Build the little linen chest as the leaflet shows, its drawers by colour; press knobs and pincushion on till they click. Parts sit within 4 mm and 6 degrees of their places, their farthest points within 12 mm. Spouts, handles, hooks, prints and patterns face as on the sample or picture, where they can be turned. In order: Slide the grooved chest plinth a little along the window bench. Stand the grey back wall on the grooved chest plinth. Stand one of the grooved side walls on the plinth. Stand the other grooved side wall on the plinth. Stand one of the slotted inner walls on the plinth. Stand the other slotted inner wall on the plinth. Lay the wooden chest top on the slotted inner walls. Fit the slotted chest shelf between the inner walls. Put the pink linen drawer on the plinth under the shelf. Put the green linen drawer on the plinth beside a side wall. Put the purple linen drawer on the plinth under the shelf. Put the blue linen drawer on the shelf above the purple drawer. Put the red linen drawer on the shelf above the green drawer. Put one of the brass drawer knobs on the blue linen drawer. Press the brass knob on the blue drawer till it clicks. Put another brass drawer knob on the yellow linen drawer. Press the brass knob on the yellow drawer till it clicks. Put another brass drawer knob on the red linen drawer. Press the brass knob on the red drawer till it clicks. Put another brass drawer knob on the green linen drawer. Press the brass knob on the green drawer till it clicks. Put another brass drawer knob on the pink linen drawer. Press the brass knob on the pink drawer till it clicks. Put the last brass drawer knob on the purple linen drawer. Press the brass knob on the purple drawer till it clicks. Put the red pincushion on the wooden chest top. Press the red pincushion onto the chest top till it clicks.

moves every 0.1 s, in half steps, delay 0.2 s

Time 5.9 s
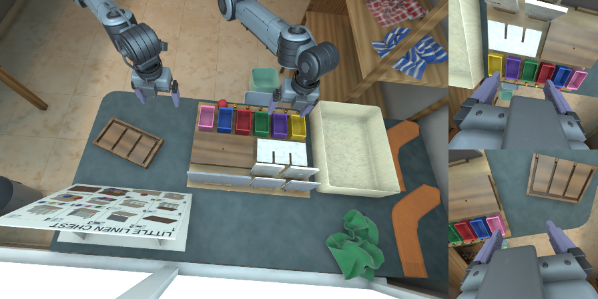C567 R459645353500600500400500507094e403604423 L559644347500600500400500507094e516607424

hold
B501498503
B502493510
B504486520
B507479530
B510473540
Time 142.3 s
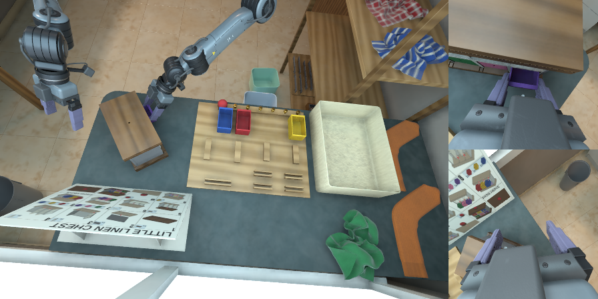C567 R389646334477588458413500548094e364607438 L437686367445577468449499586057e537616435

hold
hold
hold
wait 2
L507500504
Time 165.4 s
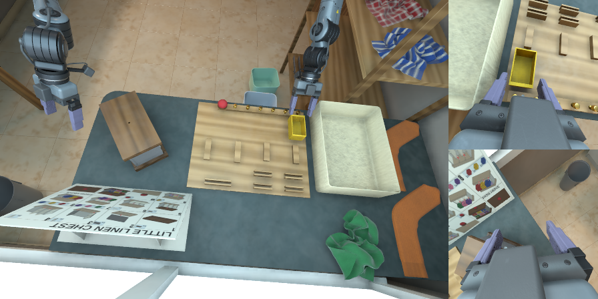C567 R389646334477588458413500548094e364607438 L589681368495576436400500508066e597574467

L500518497
L503536494
L498540496
L499534499500498500500
L501520499
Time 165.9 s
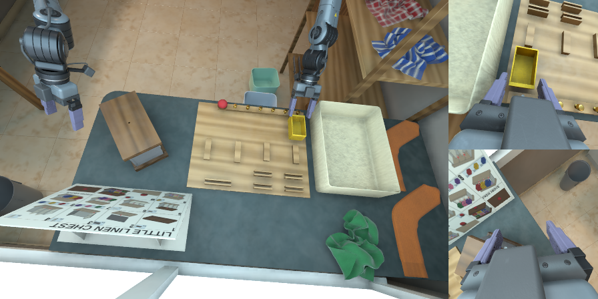C567 R389646334477588458413500548094e364607438 L590686368495577436400500508066e594579466

hold
L501500501
hold
hold
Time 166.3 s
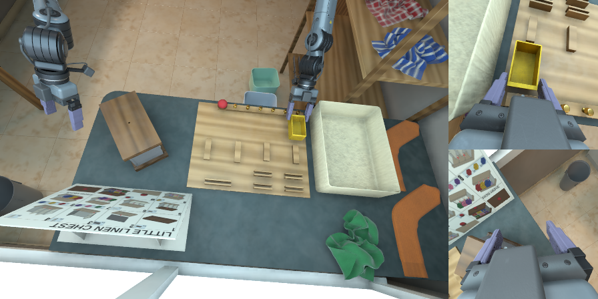C567 R389646334477588458413500548094e364607438 L590690367496576436400500507066e593582465

hold
L500500500500500500489
hold
hold
hold
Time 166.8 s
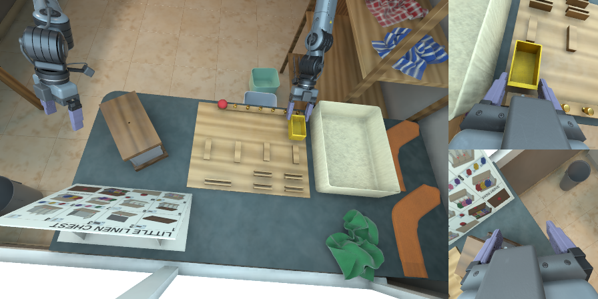C567 R389646334477588458413500548094e364607438 L590690368496576436400500507057e593582465

hold
hold
L500490500
L500472500
L490458499500502500500
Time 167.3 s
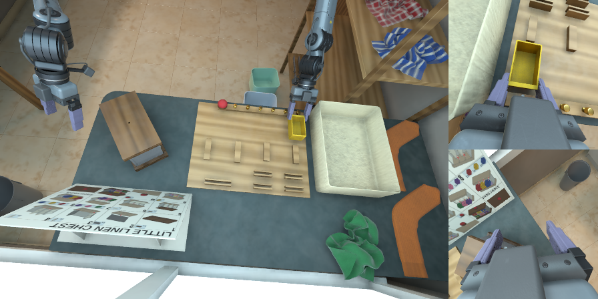C567 R389646334477588458413500548094e364607438 L589689368496577436400500507057e593581465

L469452498500504500500
L436456498500510500500
L402466499500518500500
L383476499500526500500
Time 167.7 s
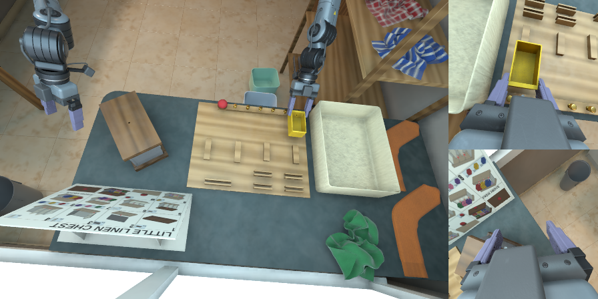C567 R389646334477588458413500548094e364607438 L579678367492577436401500513057e597575467

L377484499500530500500
L377488499500530500500
L375490498499530501500
L374492500499530501500
